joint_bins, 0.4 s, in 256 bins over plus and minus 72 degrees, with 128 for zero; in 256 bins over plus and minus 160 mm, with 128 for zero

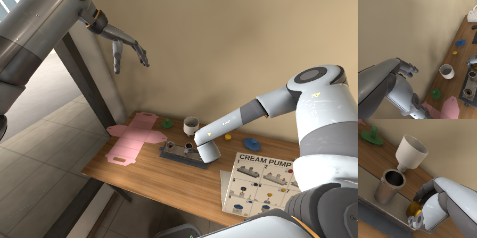R joints 92 64 -122 121 -142 64 -50, 449 -232 894, 2 0 -100, 86 -51 1, 33, tips 17 22 123, 26 71 124, 6 72 124, -13 40 65. L joints 87 46 -41 81 95 -86 -6, 633 47 1334, 0 -1 -100, -48 88 -1, 96, tips 17 13 122, 29 -106 123, 6 -107 125, -18 -107 121. Torso joints 744. Base. Camera 130 -19 1503, 71 -17 -69, -23 -97 0

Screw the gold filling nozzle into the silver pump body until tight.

122 121 138 118 148 146 146 45 129 133 127 128 124 127 128 124 127 128 128 125 128 128 128 128 128 128 128 255 128 128 128 128 128 128 128 128 128 128 128 128 128 128 128 128
